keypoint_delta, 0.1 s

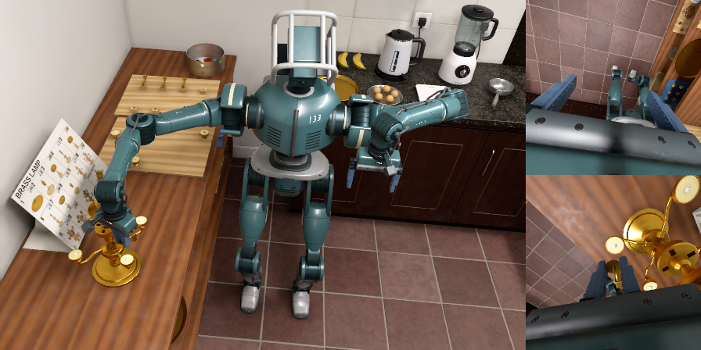R -364 1149 924, 2 100 2, -86 1 52, 21. L 349 964 1001, 0 100 0, -100 0 10, 110. Base. Camera 1407, 3 68 73, 100 -4 0

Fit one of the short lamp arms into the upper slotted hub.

R443487497480500514511500483 L500500500 B500500500
